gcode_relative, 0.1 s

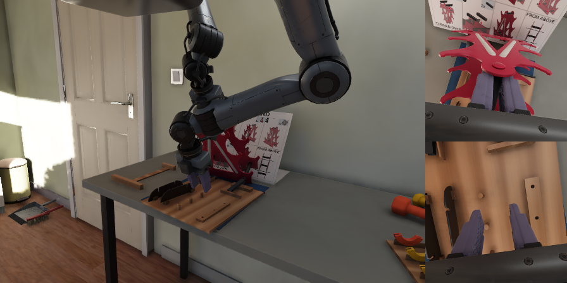R 228 -30 71, 38 -2 -92, -5 -100 0, 38. L 364 14 265, 64 5 -77, 8 -100 0, 15. Base. Camera -415 -477 400, 82 52 -24, 54 -84 4

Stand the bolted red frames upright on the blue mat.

T1 G91 G1 X5.1 Y-18.0 Z-2.6 A0.0 B-0.5 C0.0 S38.2
T2 G91 G1 X0.0 Y0.0 Z0.0 A0.0 B0.0 C0.0 S0.0
